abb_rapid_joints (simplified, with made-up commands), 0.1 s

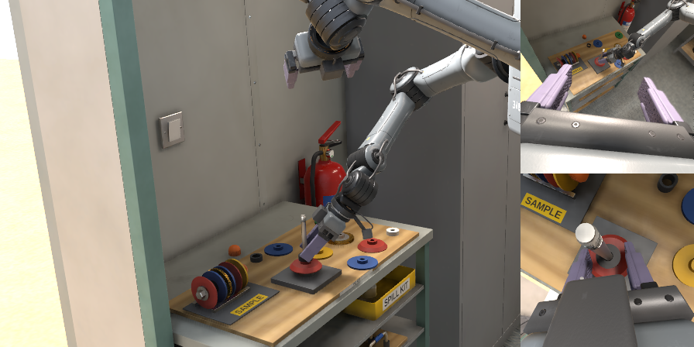R joints 41 63 -80 109 -13 -51 102, 506 -323 91, 65 -10 -75, -16 -99 0, 48. L joints 110 46 -80 85 -64 51 -110, 538 119 613, -3 -84 -54, -100 -2 9, 94. Torso joints 758. Base. Camera 773 1343 835, -9 -95 -30, -99 12 -7
T_ROB_R: MoveAbsJ [40.7,63.2,-80.2,108.7,-13.0,-51.1,101.9], v10, fine, tool0;
T_ROB_R: g_MoveTo 48.4;
T_ROB_L: MoveAbsJ [109.5,46.4,-80.5,84.7,-64.4,51.2,-109.7], v10, fine, tool0;
T_ROB_L: g_MoveTo 94.0;
Set_torso [758.5];
Set_base [0.0,0.0,0.0];

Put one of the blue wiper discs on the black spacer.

T_ROB_R: MoveAbsJ [38.9,67.2,-80.5,114.3,-10.9,-53.4,102.1], v300, fine, tool0;
T_ROB_L: MoveAbsJ [109.5,46.4,-80.4,84.8,-64.3,51.2,-109.6], v10, fine, tool0;
